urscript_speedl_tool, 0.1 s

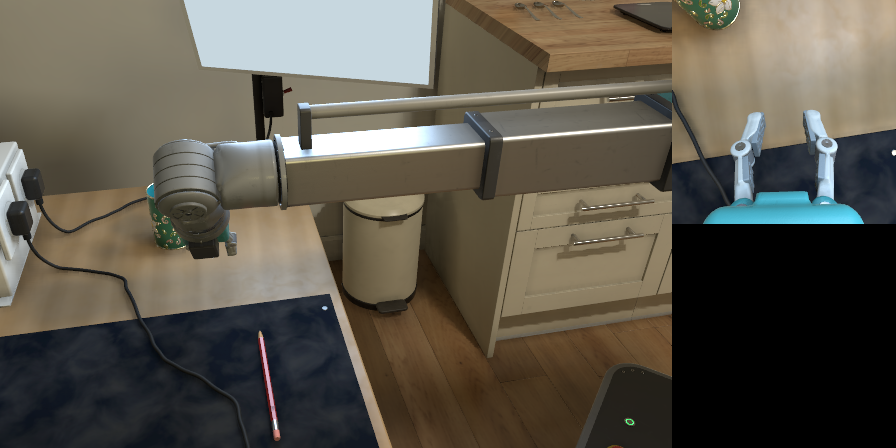R -163 494 713, -1 84 54, 99 -5 10, 32. Camera 1329, 0 54 84, 100 0 0

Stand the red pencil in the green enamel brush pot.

speedl(in_tool([-0.174, 0.057, -0.014, 0.11, -0.66, -0.10]), a=5)
rq_move(138)
